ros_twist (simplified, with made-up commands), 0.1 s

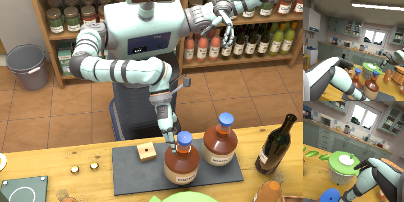R 725 -63 273, 27 33 -91, 89 -45 10, 54, tips 10 -7 104, 13 84 105, 6 37 62. L 416 165 345, 47 -74 -49, -88 -46 -15, 81, tips 13 10 103, 18 -89 104, 3 -89 105. Base. Camera 1214 -262 1085, -61 16 -77, 26 97 -1

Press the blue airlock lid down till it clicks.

right_twist: {linear: {x: -0.047, y: -0.111, z: -0.072}, angular: {x: 0.73, y: -0.22, z: 0.02}}
right_gripper: {position: 0.053}
right_thumb: {thumb_x: 0.000, thumb_y: 0.000, thumb_z: 0.000}
right_index: {index_x: 0.000, index_y: 0.000, index_z: 0.000}
right_middle: {middle_x: 0.000, middle_y: 0.000, middle_z: 0.000}
left_twist: {linear: {x: 0.008, y: -0.002, z: -0.003}, angular: {x: 0.00, y: 0.00, z: 0.00}}
left_gripper: {position: 0.081}
left_thumb: {thumb_x: 0.000, thumb_y: 0.000, thumb_z: 0.000}
left_index: {index_x: 0.000, index_y: 0.000, index_z: 0.000}
left_middle: {middle_x: 0.000, middle_y: 0.000, middle_z: 0.000}
cmd_vel: {linear: {x: 0.000, y: 0.000}, angular: {z: 0.00}}
